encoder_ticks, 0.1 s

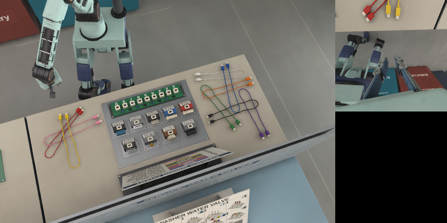R joints 3 22 -21 117 -8 54 132, 347 -194 147, -27 -15 -95, 50 -87 -1, 24. Torso joints 390. Base. Camera 1066 300 1550, -37 5 -93, 5 100 3
2082,2299,1806,3378,1960,2659,3547,24,390,0,0,2048

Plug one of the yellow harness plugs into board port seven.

2082,2297,1806,3380,1960,2659,3547,24,390,30,-13,2121
